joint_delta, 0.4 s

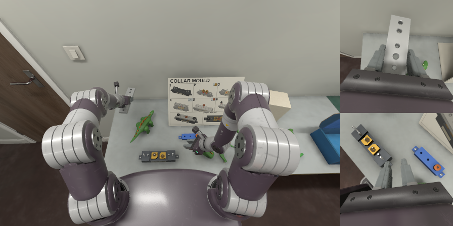R joints 10 22 64 106 125 44 -16, 333 -109 151, 34 51 -79, 83 -56 -1, 24. L joints 11 36 61 49 121 16 43, 638 252 191, 69 -10 -71, -15 -99 -1, 50. Torso joints 835. Base. Camera 16 -1 920, 57 -2 -82, -3 -100 0

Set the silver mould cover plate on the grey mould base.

R732526468485394479512500 L517391495681306647478490
